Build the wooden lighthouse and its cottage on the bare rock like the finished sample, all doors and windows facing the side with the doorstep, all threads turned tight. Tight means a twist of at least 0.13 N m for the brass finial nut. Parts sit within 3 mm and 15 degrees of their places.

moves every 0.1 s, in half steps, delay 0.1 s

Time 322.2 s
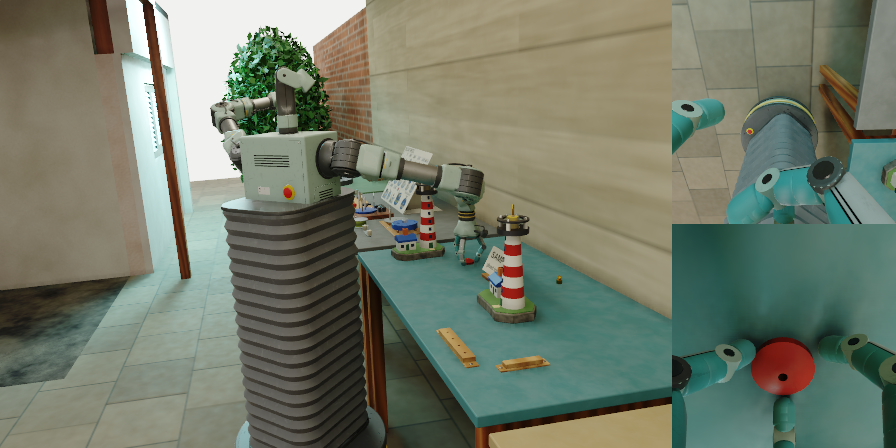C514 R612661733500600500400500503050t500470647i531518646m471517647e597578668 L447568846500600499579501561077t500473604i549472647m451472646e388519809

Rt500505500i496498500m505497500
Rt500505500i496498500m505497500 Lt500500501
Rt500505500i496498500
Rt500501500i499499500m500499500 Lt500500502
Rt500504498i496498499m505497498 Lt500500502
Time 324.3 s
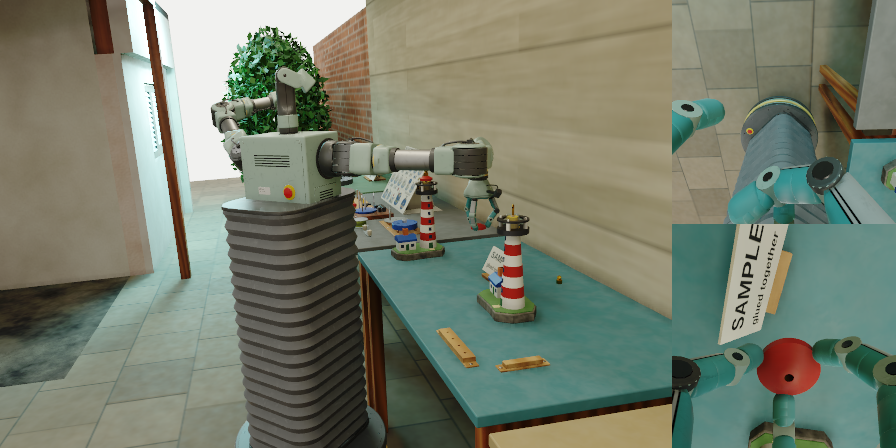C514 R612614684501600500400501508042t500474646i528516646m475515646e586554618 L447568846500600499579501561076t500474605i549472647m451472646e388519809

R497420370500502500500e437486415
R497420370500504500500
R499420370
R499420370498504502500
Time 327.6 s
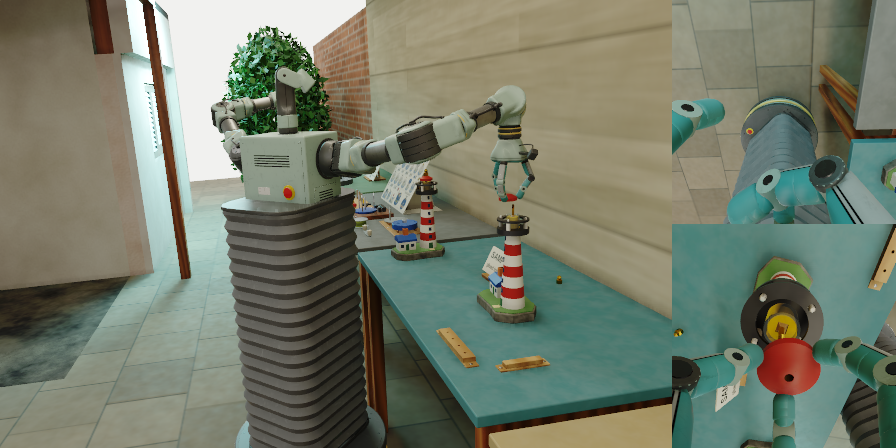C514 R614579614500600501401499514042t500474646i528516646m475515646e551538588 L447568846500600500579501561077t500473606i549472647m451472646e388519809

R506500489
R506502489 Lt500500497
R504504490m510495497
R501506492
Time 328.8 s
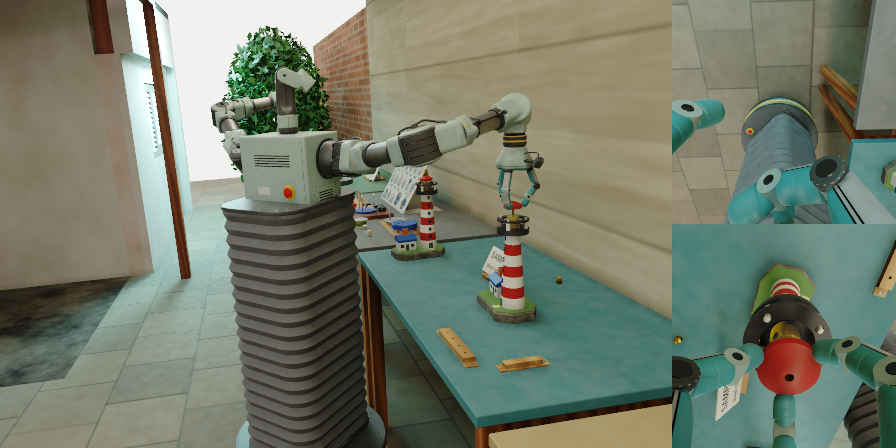C514 R616585612500600501401500514042t500474646i528516646m475515647e551540588 L447568846500600500579501561077t500473606i549472647m451472646e388519809

R498512500 Lt500500501
R496512499 Lt500500498
R496512499 Lt500500497
R496510499
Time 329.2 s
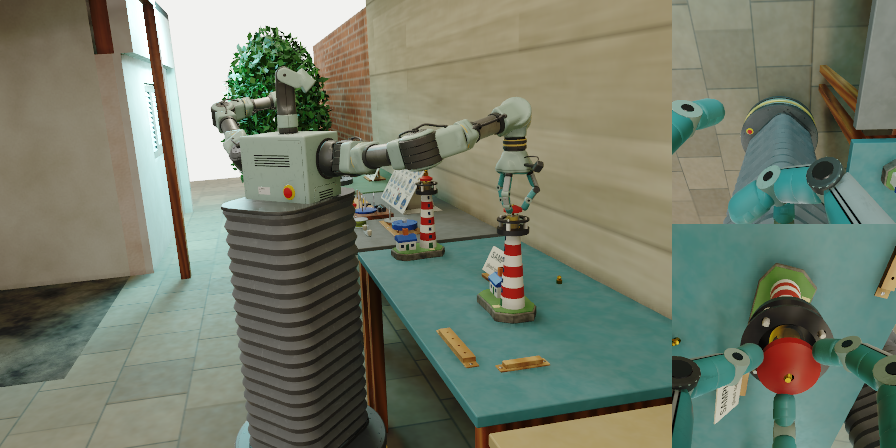C514 R616587612500600501401500514042t500474646i528516646m475515647e551543587 L447568846500600500579501561077t500473605i549472647m451472646e388519809

R496508499
hold
hold
Rt500506498i490496497 Lt500500501
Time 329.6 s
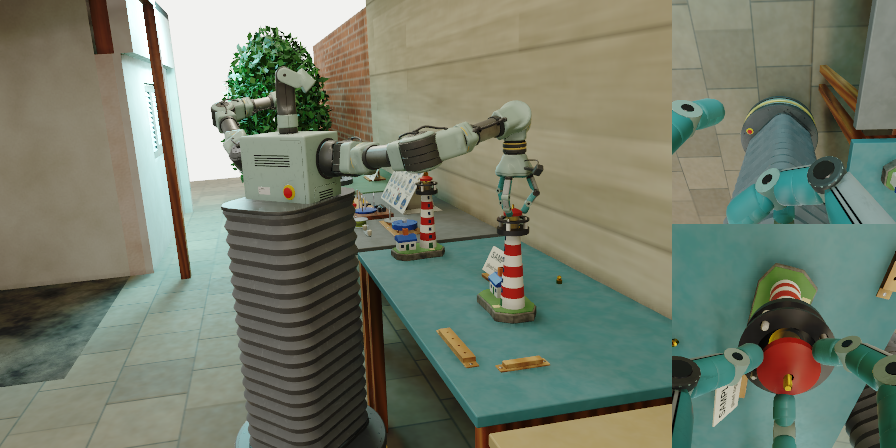C514 R616588612500600501401500514042t500474646i528516646m475515647e551543587 L447568846500600500579501561077t500473604i549472647m451472646e388519809

Rt500503499i495498499m504498499
Rt500499500i500501500m500501500 Lt500500501
Rt500499500i501501500m499501500 Lt500500502
Rt500498500i503502500m498502500 Lt500500502
Rt500497500i503502500m497502500 Lt500500502
Rt500490500i506504500m494503500
Ri503502500 Lt500500498
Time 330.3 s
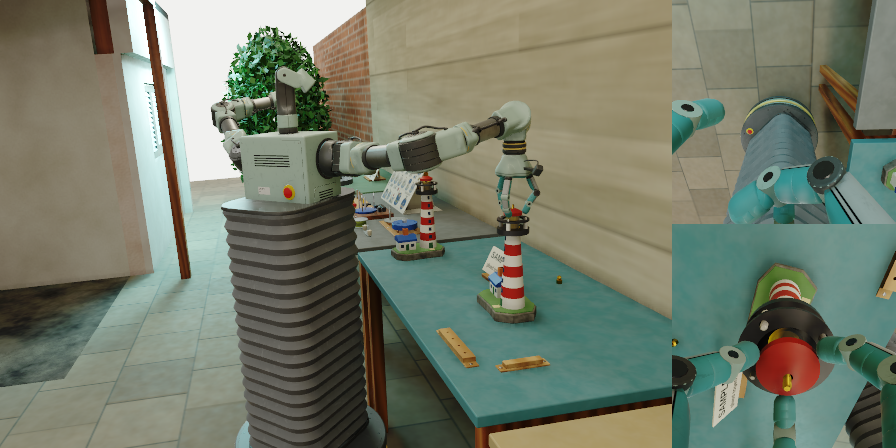C514 R616589612500600501401500514052t500468647i532518646m471517647e551543587 L447568846500600500579501561077t500473607i549472647m451472646e388519809

Rt500494500i500501500 Lt500500497
hold
hold
R498474498
R498438498
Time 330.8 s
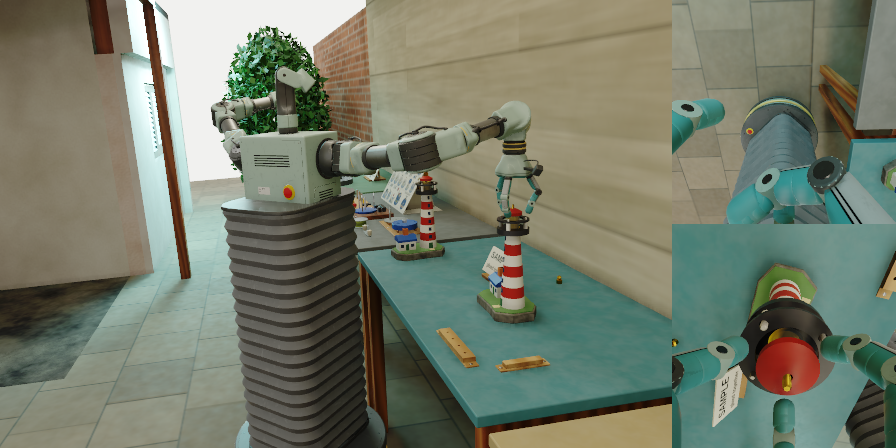C514 R616589612500600501401500514059t500462647i533519646m468519647e551543587 L447568846500600500579501561077t500473604i549472647m451472646e388519809

R498404500 Lt500500501
R496386499
R496404501e509442520 Lt500500502
R496442501 Lt500500502
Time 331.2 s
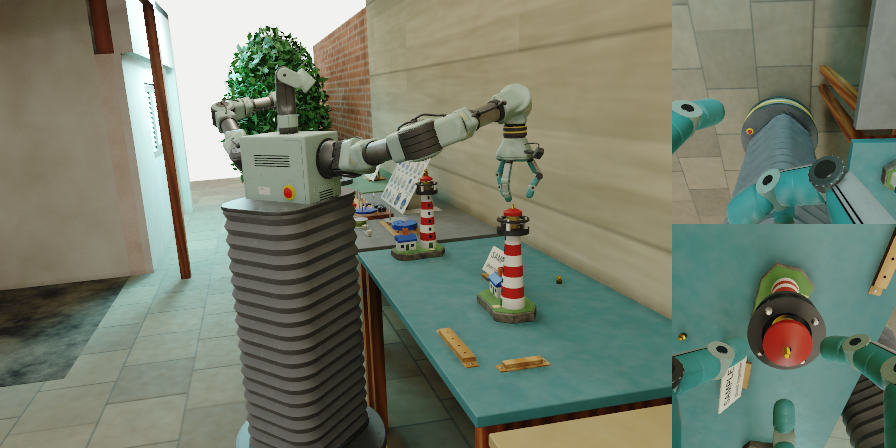C514 R616573612500600501401500514059t500462647i533519646m468519647e552531590 L447568846500600500579501561077t500473605i549472647m451472646e388519809

R498478502502500500500 Lt500500502
hold
Lt500500498
R498498498 Lt500501497
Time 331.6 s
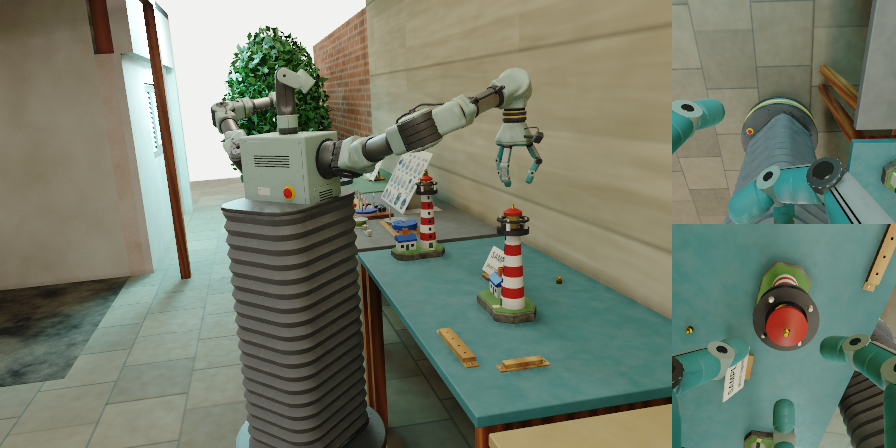C514 R616568612500600501401499514059t500462647i533519646m468519647e552531591 L447568846500600499579501561077t500473607i549472647m451472646e388519809

hold
hold
Rt500492502i506503502m493504502
Rt500477504i519511504m481511503
Rt500464502i531518502m469518502 Lt500499501
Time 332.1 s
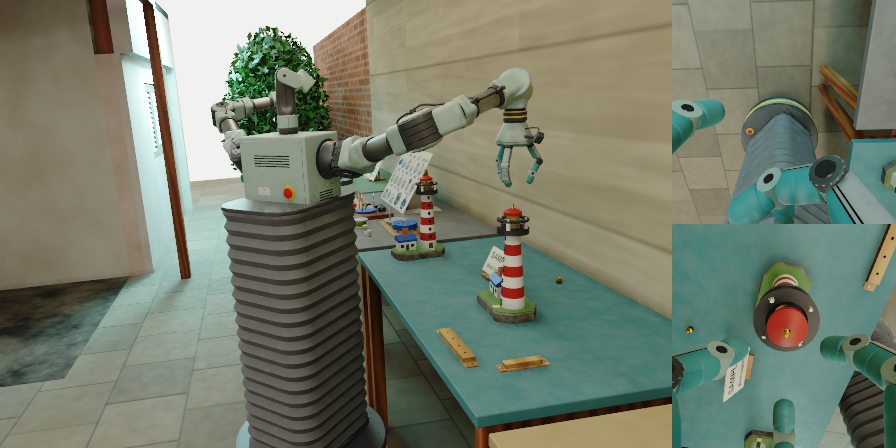C514 R616568612500600502401499514067t500458648i535521648m464521648e552531591 L447568846500600500579501561076t500474604i549472647m451472646e388519809

Rt500467498i532518498m469518498
Rm479512496 Lt500499501
Rt500488497 Lt500500502
Lt500500501
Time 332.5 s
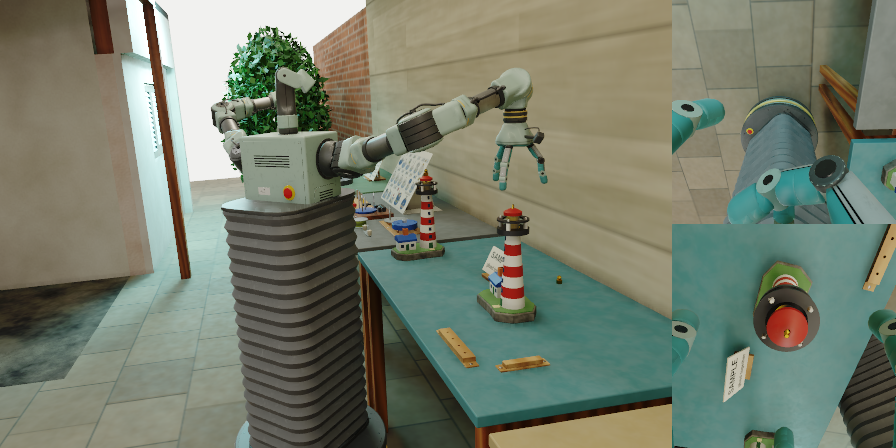C514 R616568612499600502401499514142t500422648i569540648m432539648e552531591 L447568846500600500579501561077t500473605i549472647m451472646e388519809

Lt500501498
Rt500500499
Rt500501500 B499499501
Rt500501500 Lt500500499 B493494510
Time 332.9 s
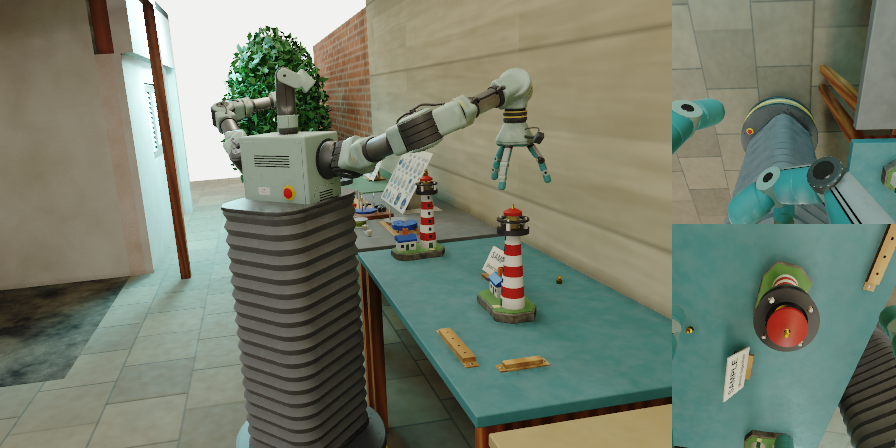C514 R616568612500600501401499514142t500417646i571541647m430541647e552531591 L447568846500600499579501561076t500474604i549472647m451472646e388519809

B482484525
B471473540
Lt500500501 B463465550
B459461556
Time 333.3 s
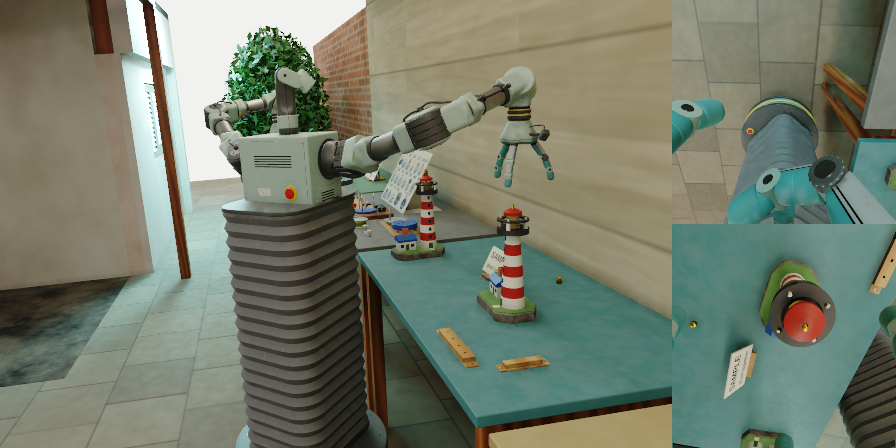C514 R623568616500600501400500506142t500418647i571541647m430541647e564531586 L435569834500600499574501568076t500474603i549472647m451472646e378519786

Lt500500502 B459462556
B464466550
Lt500499502 B473474538
Lt500499502 B485485523
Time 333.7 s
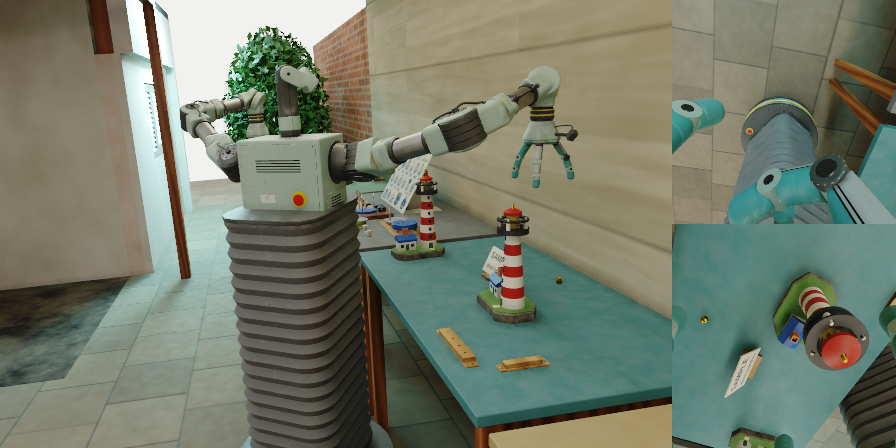C514 R637569616499600502400499490142t500418647i571541647m430541647e582531582 L418567803500600500562500578076t500474605i549472647m451472646e369519754

Lt500500501
R492492512498500499500 Lt500501498
Lt500501497
hold
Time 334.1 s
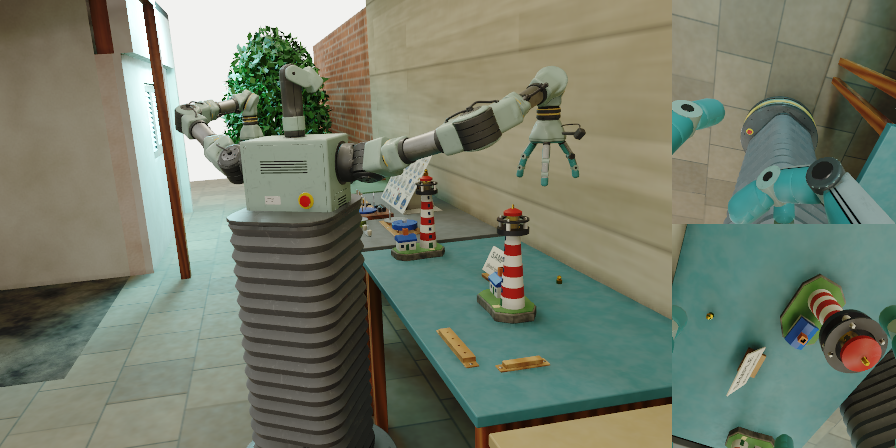C514 R639568620499600501401499488142t500418647i571541647m430541647e583530582 L415568802500600499560501580076t500474605i549472647m451472646e368520751

hold
hold
hold
hold
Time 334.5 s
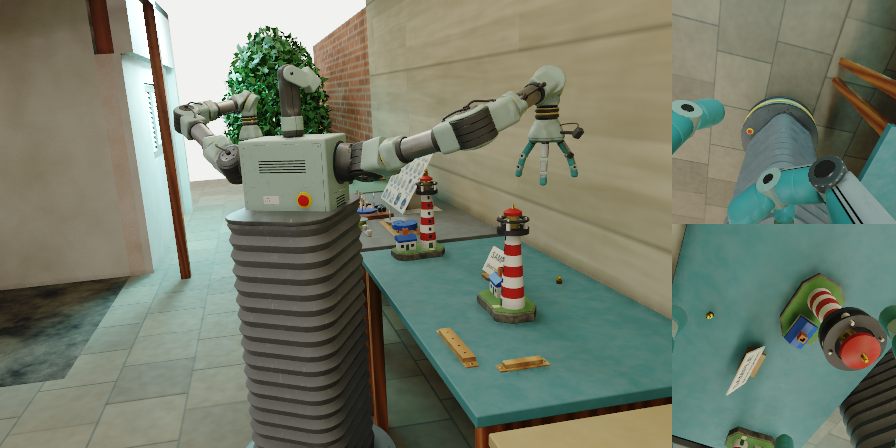C514 R640569619499600501401499488142t500418647i571541647m430541647e583530582 L416567801500600500560500580076t500474604i549472647m451472646e368519750

Lt500500501
hold
Lt500499502
hold
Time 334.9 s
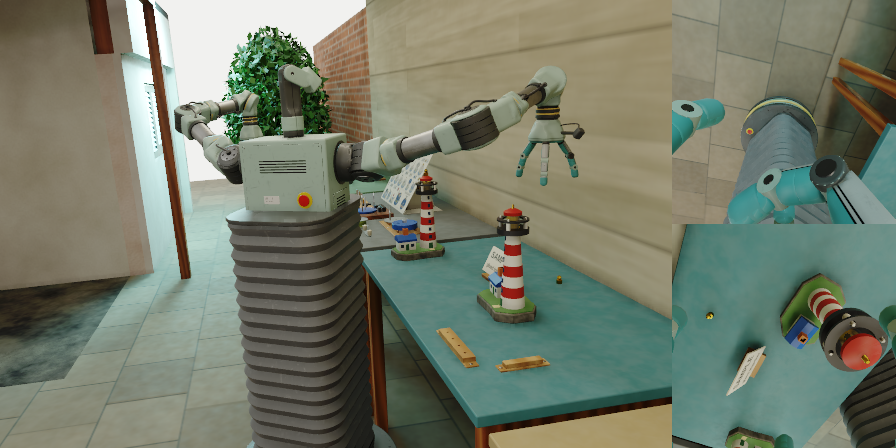C514 R639568620499600501401499488142t500418647i571541647m430541647e583530582 L415568802500600499560501580076t500474605i549472647m451472646e368519751

R500500500t500504500i498499500m503498500
R517512525500498500500t500512500i490494500m510494500 Lt500500498
R537528559500496500500t500512500m510494500
R558550590500492500500t500510499i491495499m510495499 Lt500501498
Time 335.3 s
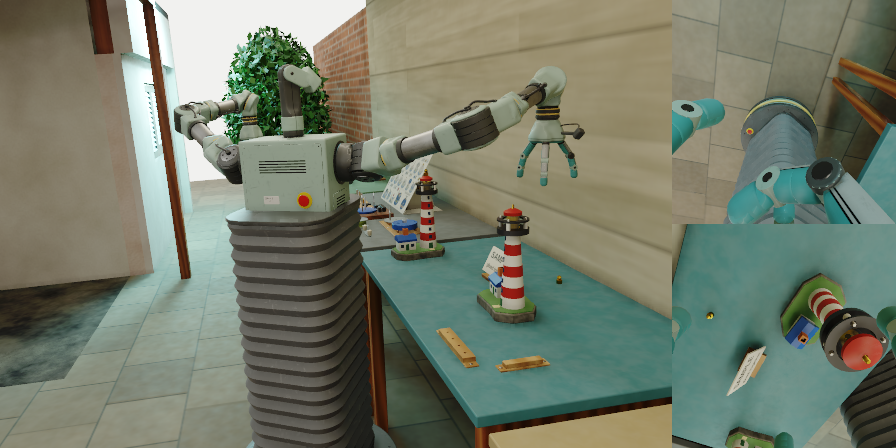C514 R642571623499600501401499487127t500428647i562536647m438536647e587532585 L415568801500600500560500580077t500473604i549472647m451472646e368519751

R568568606500492500500t500507500i492495499m509495500
R570586607498490499500t500505500i491495500m510494500e575564587
R565598600499490497500t500505500i490494500m511494500
R558610590501490498500t500506500i490494500m510494500 Lt500500501
